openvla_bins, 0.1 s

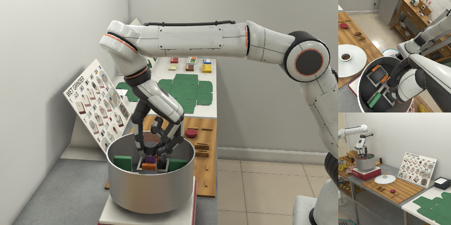R -48 86 1034, -26 89 36, 95 18 25, 29, tips 19 41 176, 34 92 177, 8 91 177, -14 61 79, -31 60 72. Base. Camera 1541, 1 -91 -41

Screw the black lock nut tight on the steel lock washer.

128 128 128 128 134 131 27 128 128 128 128 128 128 128 128 128 128 128 128 128 128 128 128 128 128
